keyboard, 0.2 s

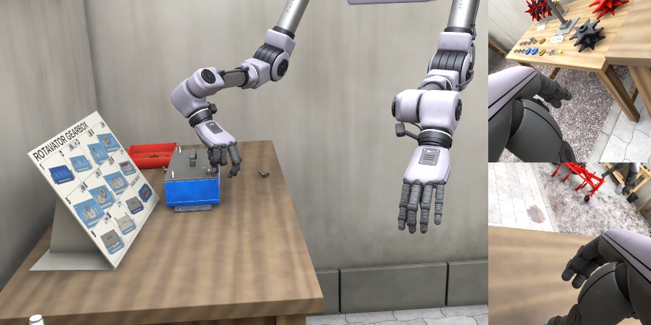R -76 449 1420, 0 100 0, 76 0 -65, 44, tips 15 15 125, 23 74 125, 5 74 125, -11 40 66, -27 37 60. L 320 440 1033, 0 100 0, 53 0 85, 96, tips 15 12 123, 26 -105 124, 5 -106 125, -16 -106 122, -40 -102 103. Base. Camera 1369, -2 29 96, 100 5 0

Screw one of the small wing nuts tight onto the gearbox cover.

R> a13 s14 q3 x5 thumb 1 2 -1
